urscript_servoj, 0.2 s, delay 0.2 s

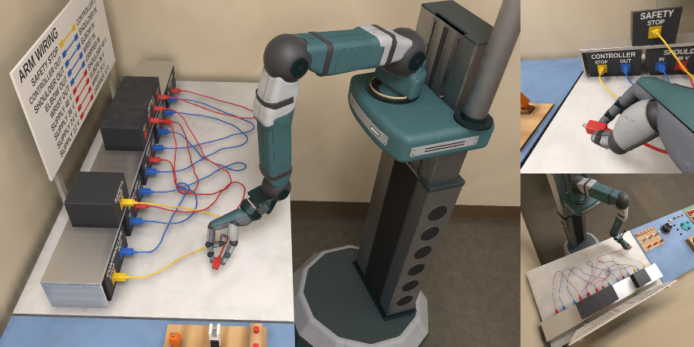R joints -14 72 112 -61 60, 574 166 858, 36 63 -69, 87 -50 0, 4, tips 15 32 124, 16 58 126, 6 45 62. Torso joints 795. Base. Camera 696 918 1814, -22 -72 -66, -96 28 1
servoj([-0.2434, 1.2586, 1.9563, -1.0621, 1.0499])
rq_move(244)
set_thumb([0.015, 0.032, 0.124])
set_index([0.016, 0.058, 0.126])
set_middle([0.006, 0.045, 0.062])
set_torso([0.795])
set_base([0.000, 0.000, 0.0000])

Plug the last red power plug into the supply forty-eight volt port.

servoj([-0.1246, 1.1566, 2.1309, -1.0772, 1.1909])
rq_move(255)
set_thumb([0.018, 0.049, 0.119])
set_index([0.019, 0.041, 0.119])
set_base([0.000, 0.000, 0.0001])
